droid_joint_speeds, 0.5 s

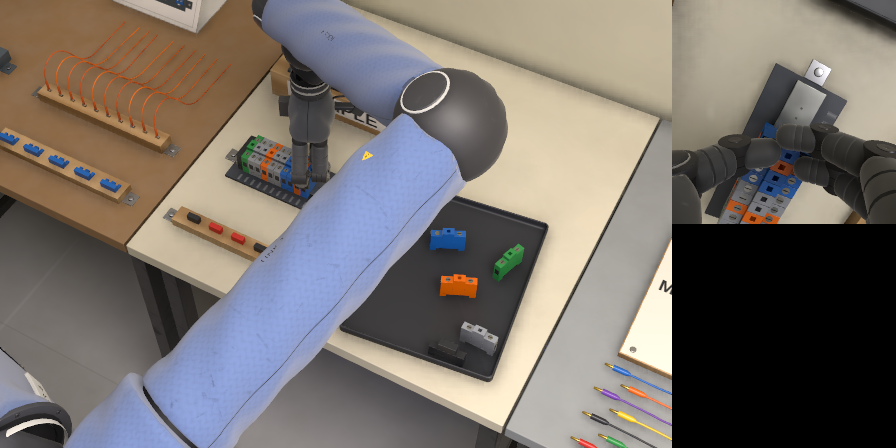R joints 112 5 -114 93 -69 22 -43, 737 122 871, -3 -4 -100, -76 -64 5, 3, tips 0 -14 159, 15 3 158, -15 19 161. Torso joints 573. Base. Camera 27 -706 2181, 40 44 -80, 72 -69 -2

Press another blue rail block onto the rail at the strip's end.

[0.01, 0.00, 0.01, 0.01, -0.01, 0.00, 0.00, 1.00, 0.000, -0.001, 0.002, 0.000, -0.003, 0.000, 0.000, 0.003, 0.001, 0.001, 0.000, 0.000, 0.000]
